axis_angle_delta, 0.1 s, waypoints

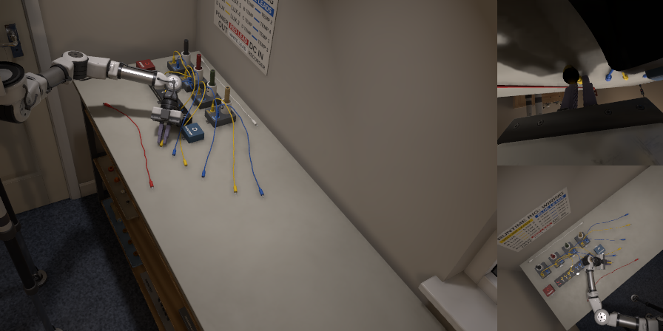R 708 -38 865, -47 -60 -64, 79 -61 0, 11. Base. Camera 228 -1294 2047, 42 59 -69, 86 -49 10

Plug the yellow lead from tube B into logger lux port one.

position: 0.2 1.3 4.1; rotation: 0.34 -0.08 0.94 0.5; gripper: 0.0
base: 0.0 0.0 0.0
